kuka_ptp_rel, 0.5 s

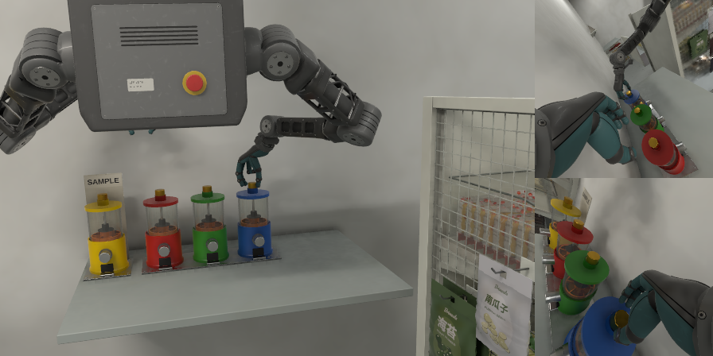R joints 30 51 -45 101 62 -53 -9, 533 -219 253, -1 0 -100, 72 69 -1, 44, tips 10 15 124, 24 74 125, 6 74 125, -10 41 66. L joints 48 37 -36 105 83 -89 -33, 502 124 452, 0 -1 -100, -14 99 -1, 43, tips 15 -18 125, 24 -76 126, 6 -76 125, -10 -40 66. Torso joints 576. Base. Camera -1067 -80 572, 97 -12 -19, -13 -99 -3

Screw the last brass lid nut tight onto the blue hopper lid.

R: PTP_REL {A1 -2.78, A2 5.32, A3 1.82, A4 2.02, A5 3.92, A6 2.11, A7 -2.68}
R: GRIP(38.8)
R: SET_thumb({thumb_x 1.4, thumb_y 1.0, thumb_z 0.0})
R: SET_index({index_x 0.2, index_y 1.2, index_z 0.1})
L: PTP_REL {A1 0.13, A2 -0.41, A3 -0.18, A4 -0.18, A5 -0.20, A6 0.19, A7 0.13}
SET_base({forward -0.3, left -0.1, turn_left 0.05})
